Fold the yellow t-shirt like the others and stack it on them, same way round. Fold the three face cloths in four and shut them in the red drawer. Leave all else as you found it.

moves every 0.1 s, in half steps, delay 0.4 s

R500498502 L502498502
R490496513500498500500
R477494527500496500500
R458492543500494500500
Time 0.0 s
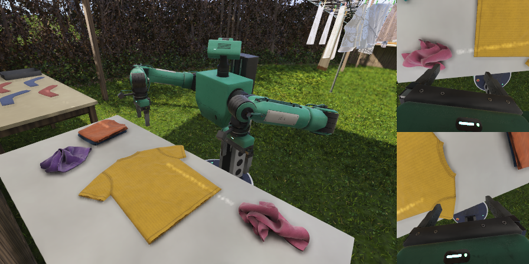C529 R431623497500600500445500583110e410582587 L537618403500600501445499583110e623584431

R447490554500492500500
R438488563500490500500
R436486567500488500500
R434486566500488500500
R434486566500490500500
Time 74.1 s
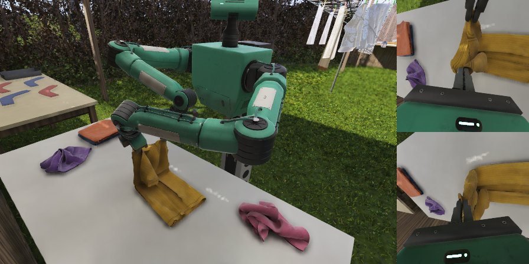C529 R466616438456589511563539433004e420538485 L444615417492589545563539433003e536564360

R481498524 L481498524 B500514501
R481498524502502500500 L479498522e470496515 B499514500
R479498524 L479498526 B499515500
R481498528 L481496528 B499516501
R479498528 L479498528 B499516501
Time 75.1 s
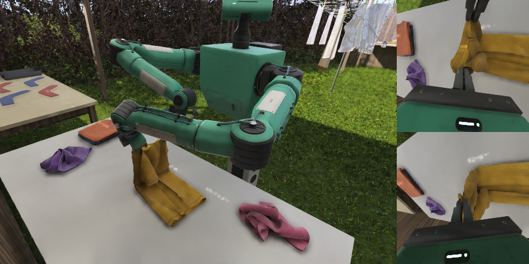C529 R466615438456589512563540433004e421536486 L444615418492589545563539433003e534564355

R479498528 L479498528 B499517500
R479498528 L479498528500500500500 B499517500
R477498527 L477498527 B498516501
R479498526e488494533 L479498528 B498516501
R481498526e488492533 L479498526 B499516500
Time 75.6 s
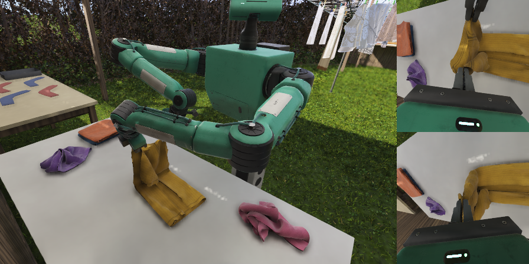C529 R466615438456589511563540433004e422536488 L444615418492589545563539433003e533564353

R481498526 L479498524 B500516500
R479498524 L479498524 B499515501
R479498524500502500500 L481498524 B499515501
R483498524 L483498524 B499514500
R485498522 L483498522 B499514500
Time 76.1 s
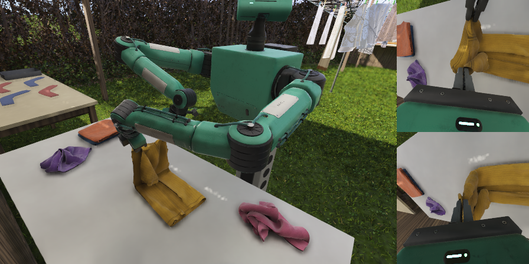C529 R466615439456589511563540433004e425534491 L444615419492589545563539433003e532564352

R483498520 L483498520 B499513501
R486498518 L485496520e477494521 B499512501
R486498516 L486498518 B499511500
R488498519 L488498517 B500511500
R488498517 L488498515 B500510500
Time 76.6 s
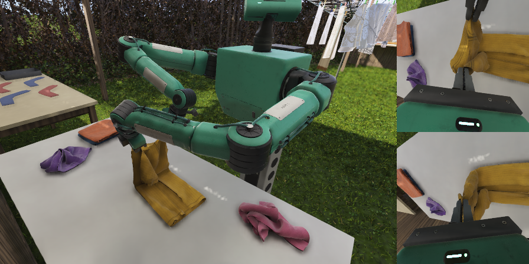C529 R465615439456589511563539433004e428534494 L444615419492589545563539433003e532565352

R490498513 L490498513 B499509500
R493498511 L492498513 B499508500
R495498511 L493496511 B500507501
R495498509 L495498509 B500506501
R495500507e499494510 L495498507500502500500 B500505500
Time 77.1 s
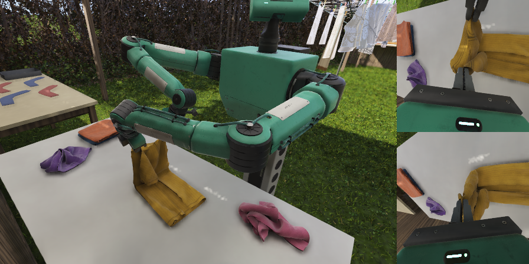C529 R465615439456589511563539433004e430534497 L443615419492589545563539433003e532564352

R497498506 L497498506 B500503500
R500498504 L500498504 B500502500
R500498504 B499502500
hold
L504496500
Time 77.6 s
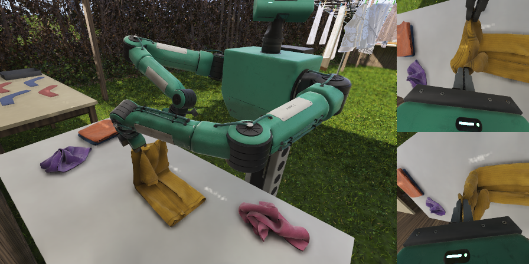C529 R465615439456589511563539433004e432533498 L443615419492589545562539432003e532564353

hold
hold
hold
hold
hold
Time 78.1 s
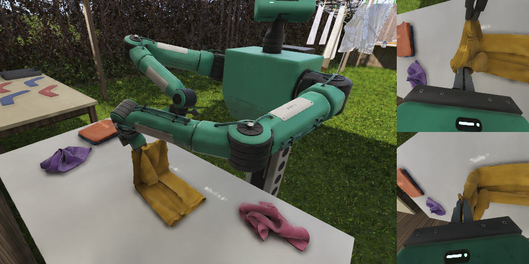C529 R466615439456589511563540433004e433533498 L444615419492589545563539432003e532564353

hold
hold
R525500479503500504500 L525502477505498505500
R545506457509498509500 L544508455511498511500
R553514446513498512500 L551516444513500512500
R546522451511500511500 L546522451511500509500e560532451
